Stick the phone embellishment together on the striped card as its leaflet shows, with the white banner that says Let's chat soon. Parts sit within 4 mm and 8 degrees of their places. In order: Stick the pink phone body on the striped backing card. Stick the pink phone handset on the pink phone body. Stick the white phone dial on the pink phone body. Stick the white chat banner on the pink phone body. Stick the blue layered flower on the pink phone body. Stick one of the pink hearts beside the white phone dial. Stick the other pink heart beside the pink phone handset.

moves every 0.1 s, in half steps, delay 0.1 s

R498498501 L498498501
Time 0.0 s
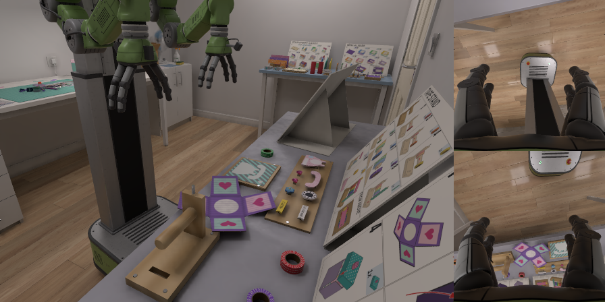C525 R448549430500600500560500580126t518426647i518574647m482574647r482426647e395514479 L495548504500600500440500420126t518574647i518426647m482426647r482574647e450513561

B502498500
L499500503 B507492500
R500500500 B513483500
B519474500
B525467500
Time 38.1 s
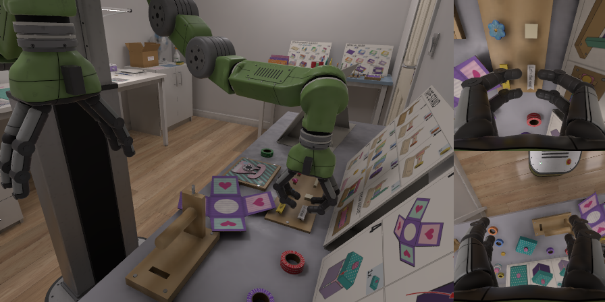C525 R450549341500600500560500580126t518426647i518574647m482574647r482426647e397514390 L546593380500600500590500455021t518519630i518481631m482481631r482519630e491521434

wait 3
L501498502
hold
L499498503
hold
hold
L500508500
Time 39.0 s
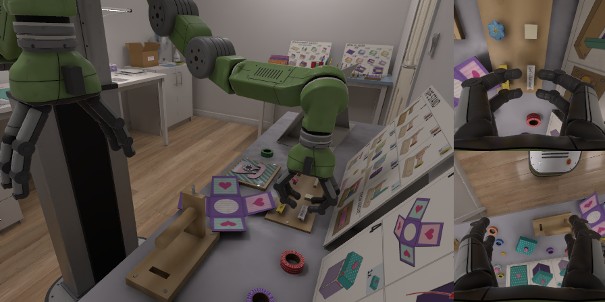C525 R450549341500600500560500580126t518426647i518574647m482574647r482426647e397514390 L546593380500600500590500456021t518519630i518481631m482481631r482519630e491521434

L501516497
L501516497
L500512500
L499510503
L499506503
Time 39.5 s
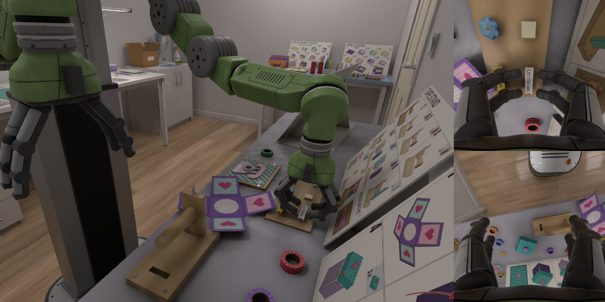C525 R450549341500600500560500580126t518426647i518574647m482574647r482426647e397514390 L546597380500600501590501456022t518519630i518481631m482481631r482519630e492520433

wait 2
L498498501
hold
Lt500497500i500503500m500503500r500498500
Lt500495500i500505500m500505500r500495500
Lt500495500i500505500m500505500
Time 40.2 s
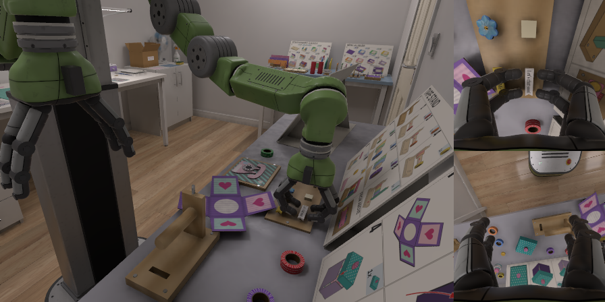C525 R450549341500600500560500580126t518426647i518574647m482574647r482426647e397514390 L546597379500600500590500456017t518516630i518483631m482483631r482517630e492521433

Li500505500m500505500r500495500
Lt500497500i500505500m500505500r500495500
Lt500497500i500504500m500504500r500495500
Lt500497500i500500499m500500499r500499500
Lt500500499i500504497m500504497r500497498
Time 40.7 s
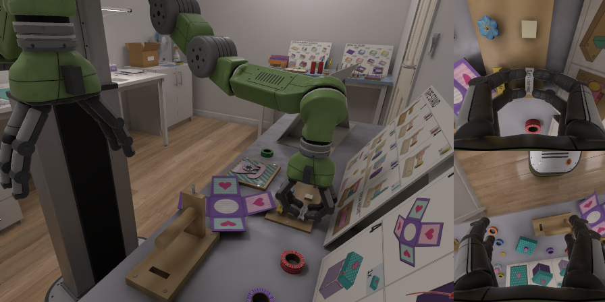C525 R450548341500600500560500580126t518426647i518574647m482574647r482426647e397514390 L546597379500600500590500456008t518512631i518487631m482488631r482512631e492521433

Lt500499498i500507496m500506496r500495497
L499494503i500506497
L499486503i500505498m500505498
L493480509i500505498m500505498r500494497
L484476521t500497498i500506497m500506497
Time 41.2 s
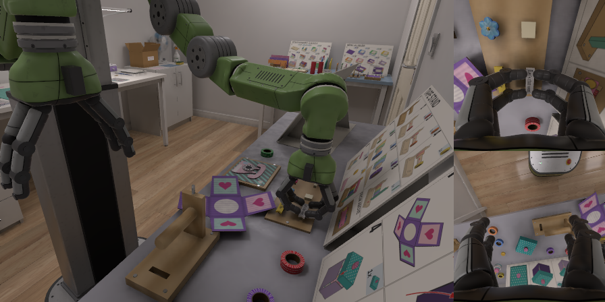C525 R450549341500600500560500580126t518426647i518574647m482574647r482426647e397514390 L546595380500600500590500456008t518513630i518489630m482488630r482512630e491521434

L475474538m500507497r500493496
L462476556t500496497i500507496m500508496r500492495
L451482570i500508496m500509496r500491495
L447486578t500495497i500509495m500509495r500490494
L444490581501500502500m500510495
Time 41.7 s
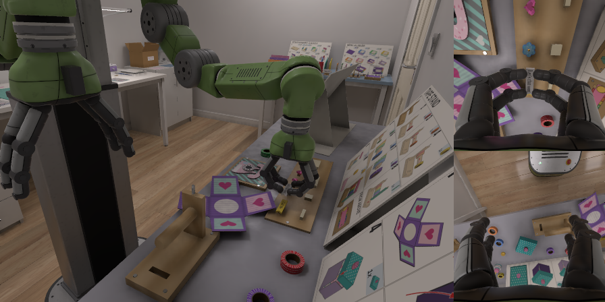C525 R450548341500600500560500580126t518426647i518574647m482574647r482426647e397513390 L536589395501600499590499456008t518512630i518489630m482489630r482512630e479531448

L444494581r500489494
L444498581
L443502584
L445504583
L445508579
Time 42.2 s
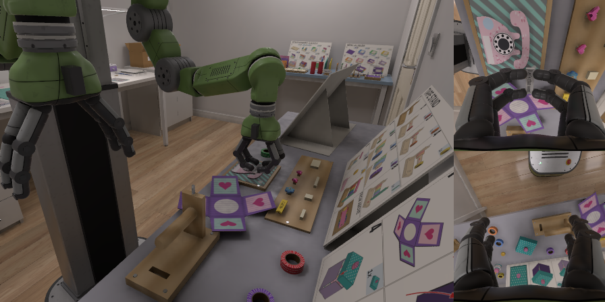C525 R450549341500600500560500580126t518426647i518574647m482574647r482426647e397514390 L521588418500600499590499456007t518512630i518489630m482489631r482512630e461537466

L451512570
L460514556
L475514536
L486514520
L493510509
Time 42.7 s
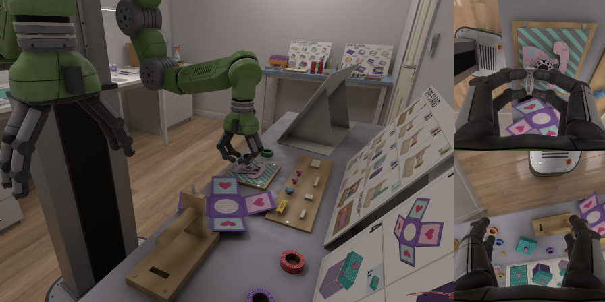C525 R450548341500600500560500580126t518426647i518574647m482574647r482426647e397514390 L512591430500600500590500456008t518512630i518489630m482489631r482512630e450538475

hold
hold
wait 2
L499506503
L497516503
L497516503
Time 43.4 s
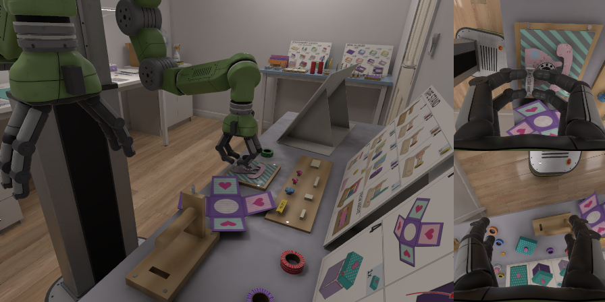C525 R450548341500600500560500580126t518426647i518574647m482574647r482426647e397514390 L512593431500600500590500456008t518512630i518489630m482489631r482512631e449539475

L498510501
L498506501499500498500
L498506501t500495498r500489493
hold
hold
